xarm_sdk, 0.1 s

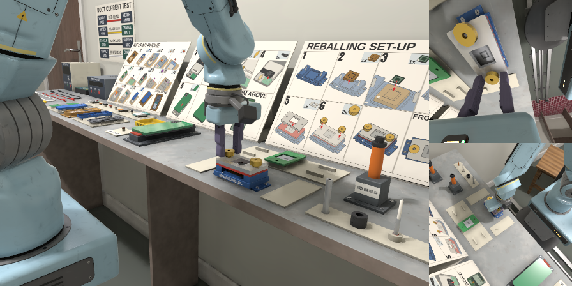R 396 -127 55, 0 0 -100, -99 14 0, 29. Camera -29 -548 237, 66 70 -27, 73 -69 2
arm.set_servo_cartesian([396.3, -127.1, 54.5, -179.8, 0.0, -98.0])
arm.set_gripper_position(345)

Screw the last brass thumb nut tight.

arm.set_servo_cartesian([396.8, -133.5, 53.8, -179.8, 0.0, -70.9])
